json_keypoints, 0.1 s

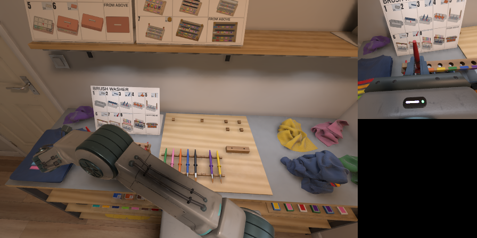R 448 596 204, 86 -8 -51, -9 -100 1, 12. Base. Camera 4 154 802, 69 3 -72, 5 -100 0
{"arm": {"points": [345.1, 605.5, 265.5, 449.3, 611.4, 204.3, 446.4, 579.9, 204.5]}, "base": [0.0, 0.0, 0.000]}

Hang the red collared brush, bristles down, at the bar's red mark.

{"arm": {"points": [345.1, 606.0, 265.4, 450.0, 618.8, 204.0, 445.7, 573.2, 204.3]}, "base": [0.1, 0.1, 0.000]}
